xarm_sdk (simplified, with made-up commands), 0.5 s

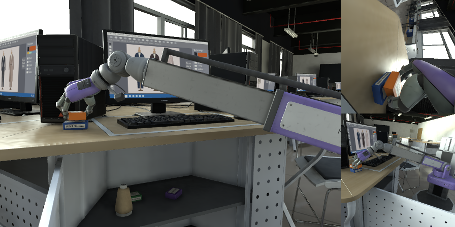R 853 -466 411, 27 -64 -72, 93 38 2, 46, tips 15 14 122, 24 76 123, 6 76 123, -8 29 64, -17 31 56. Camera 665 366 498, -15 -98 -11, -99 15 1
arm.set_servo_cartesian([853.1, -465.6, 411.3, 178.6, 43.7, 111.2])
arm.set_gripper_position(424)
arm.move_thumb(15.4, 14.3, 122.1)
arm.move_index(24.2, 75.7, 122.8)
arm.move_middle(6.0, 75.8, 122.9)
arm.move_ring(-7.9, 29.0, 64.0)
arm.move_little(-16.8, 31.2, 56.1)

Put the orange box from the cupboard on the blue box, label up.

arm.set_servo_cartesian([852.0, -465.6, 402.8, 178.5, 43.6, 111.7])
arm.set_gripper_position(288)
arm.move_thumb(16.1, 28.8, 119.3)
arm.move_index(23.6, 67.9, 121.9)
arm.move_middle(6.4, 67.4, 120.9)
arm.move_ring(-8.2, 29.3, 62.4)
arm.move_little(-16.8, 31.2, 57.1)
